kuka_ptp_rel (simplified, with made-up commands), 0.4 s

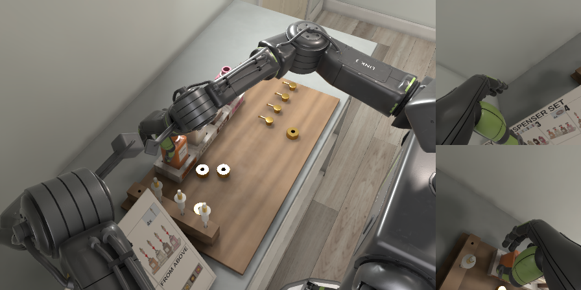R joints 98 7 -90 82 61 -87 82, 558 43 198, 0 0 -100, 99 -12 0, 31, tips 15 24 124, 24 70 125, 6 70 125, -10 40 66, -22 39 60. L joints -12 126 35 94 113 -70 25, 467 356 411, 0 0 -100, -100 0 0, 96, tips 15 12 123, 21 -106 124, 4 -106 125, -13 -107 122, -28 -104 102. Torso joints 439. Base. Camera 158 455 920, 32 -54 -78, -86 -51 -1

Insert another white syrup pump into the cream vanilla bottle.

R: PTP_REL {A1 -0.69, A2 -6.64, A3 0.38, A4 -3.75, A5 -0.29, A6 -1.72, A7 2.41}
R: GRIP(31.5)
L: PTP_REL {A1 -0.05, A2 0.24, A3 0.10, A4 -0.10, A5 0.12, A6 -0.04, A7 0.07}
